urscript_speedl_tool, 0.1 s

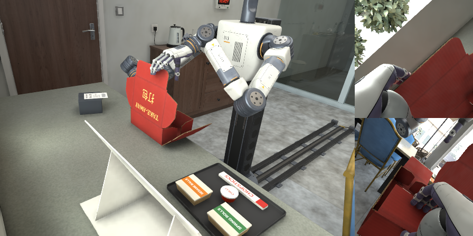R -102 472 1125, 22 94 -27, 60 -35 -72, 52, tips 15 14 124, 21 80 125, 4 82 126, -13 81 122, -28 83 109. L -33 288 984, -29 94 -15, 84 33 44, 96, tips 15 13 123, 21 -97 126, 4 -106 125, -12 -107 122, -28 -104 102. Base. Camera 1366, 3 44 90, 100 -6 0

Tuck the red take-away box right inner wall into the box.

speedl(in_tool([0.002, -0.041, 0.052, 0.19, 0.01, 0.00]), a=5) # right
rq_move(120) # right
set_thumb([0.000, 0.000, 0.000]) # right
set_index([0.000, 0.000, 0.000]) # right
set_middle([0.000, 0.000, 0.000]) # right
set_ring([0.000, 0.000, 0.000]) # right
set_little([0.000, 0.000, 0.000]) # right
speedl(in_tool([0.000, 0.000, 0.000, 0.00, 0.00, 0.00]), a=5) # left
rq_move(0) # left
set_thumb([0.000, 0.000, 0.000]) # left
set_index([0.001, 0.024, 0.015]) # left
set_middle([0.000, 0.000, 0.000]) # left
set_ring([0.000, 0.000, 0.000]) # left
set_little([0.000, 0.000, 0.000]) # left
set_base([0.000, 0.000, 0.00])
